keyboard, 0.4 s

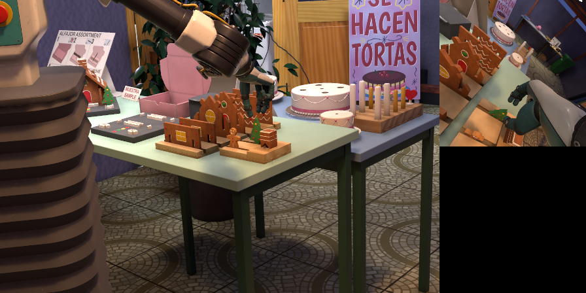R 73 419 1737, 2 100 3, 67 -3 74, 30, tips 15 24 124, 24 69 125, 6 70 125, -10 40 66, -21 39 60. Base. Camera 536, -2 29 96, 100 7 0

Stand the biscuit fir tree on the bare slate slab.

> d2 f41 w1 x12 thumb 0 6 0 index 0 -8 0 middle 0 -6 0
